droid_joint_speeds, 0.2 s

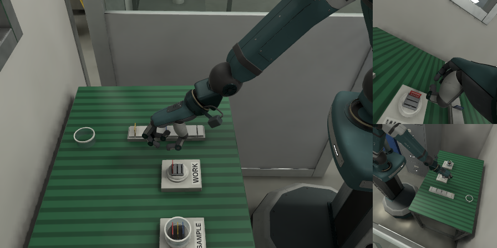R joints -17 21 118 -5 21, 592 194 78, 11 26 -96, 99 1 12, 5, tips 18 32 107, 18 62 108, 7 44 74. Torso joints 517. Base. Camera 455 721 713, 10 -70 -71, -99 -16 1

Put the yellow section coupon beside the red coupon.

[0.32, 0.25, -0.49, 0.34, -0.24, 0.95, 0.000, 0.000, 0.000, 0.000, 0.000, 0.000, 0.000, 0.000, 0.000, 0.000, 0.000, 0.000, 0.00]
